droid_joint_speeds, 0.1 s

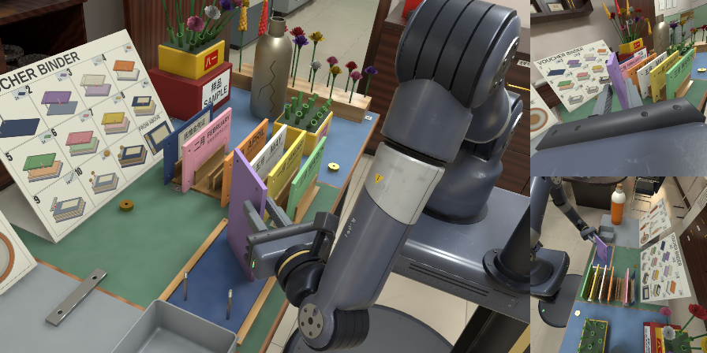R joints -75 64 91 -66 101 -22, 338 265 171, 75 -66 1, -66 -75 0, 26. Torso joints 509. Base. Camera 158 784 621, 26 -77 -58, -91 -40 11

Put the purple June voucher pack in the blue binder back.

[0.00, 0.01, 0.00, -0.01, 0.01, 0.00, 1.00, 0.000, 0.000, 0.000, 0.00]
